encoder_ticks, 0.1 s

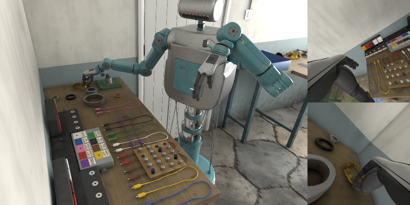R joints -6 29 51 86 21 -47 8, 310 -736 877, 18 -24 -96, 58 -76 30, 0, tips 15 37 123, 16 58 125, 6 44 63. L joints 83 50 -42 113 65 -107 46, 489 265 1215, 0 0 -100, -100 0 0, 96, tips 15 12 123, 21 -106 124, 4 -106 125. Torso joints 355. Base. Camera 1200 580 1578, -69 -53 -49, -62 78 3
1980,2383,2631,3025,2283,1511,2139,0,15,37,123,16,58,125,6,44,63,2993,2612,1574,3333,2783,833,2576,96,15,12,123,21,-106,124,4,-106,125,355,0,0,2048

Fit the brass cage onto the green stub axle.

1973,2368,2640,3043,2278,1535,2138,0,16,50,119,18,45,120,6,44,63,2993,2613,1575,3333,2784,833,2576,96,15,12,123,21,-106,124,4,-106,125,355,0,0,2048
